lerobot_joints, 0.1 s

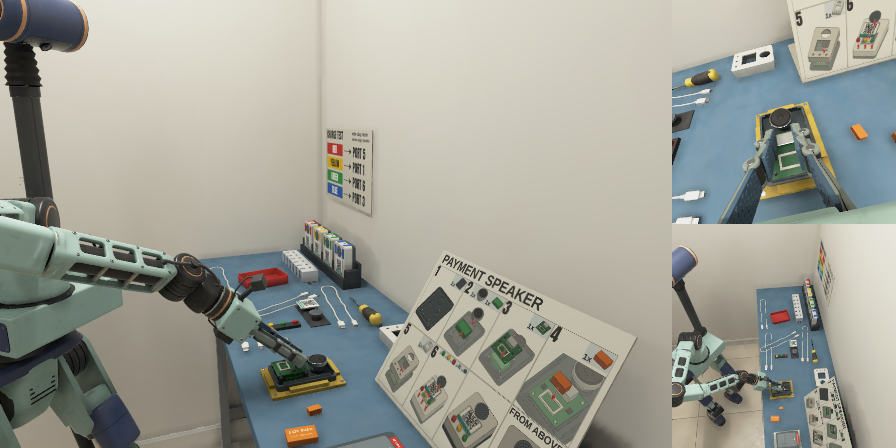R joints 58 76 69 130 -140 32 -115, 543 137 880, 57 46 -68, 63 -78 0, 25. Torso joints 367. Base. Camera 898 -672 1348, -30 93 -22, 95 31 0
{"j1.pos": 57.9, "j2.pos": 76.4, "j3.pos": 69.4, "j4.pos": 130.4, "j5.pos": -140.0, "j6.pos": 31.7, "j7.pos": -114.9, "grip.pos": 18, "t1.pos": 367.2, "forward.pos": 0.0, "left.pos": 0.0, "turn_left.pos": 0.0}

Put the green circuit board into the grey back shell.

{"j1.pos": 58.1, "j2.pos": 76.1, "j3.pos": 69.5, "j4.pos": 130.7, "j5.pos": -139.9, "j6.pos": 31.7, "j7.pos": -114.9, "grip.pos": 0, "t1.pos": 367.2, "forward.pos": 0.0, "left.pos": 0.0, "turn_left.pos": 0.0}
